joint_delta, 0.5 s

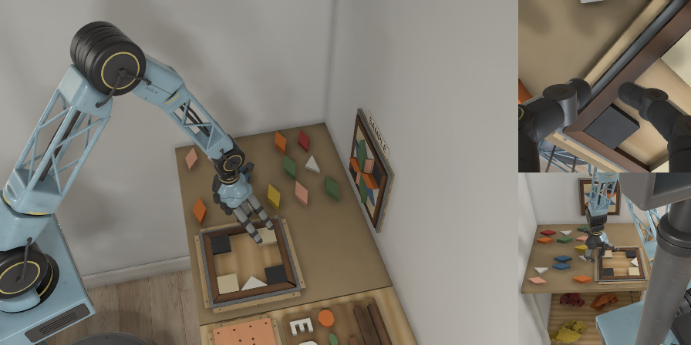R joints -10 40 -5 116 8 23 70, 639 62 71, 2 0 -100, 32 -95 0, 24, tips 0 -25 176, 30 119 162, 0 23 178, -30 125 157. Torso joints 579. Base. Camera 255 -829 1376, 31 58 -76, 86 -51 -4

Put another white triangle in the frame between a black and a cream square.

R457520563451463480422501t500501500i500506494m500500500r500500500 B500500500
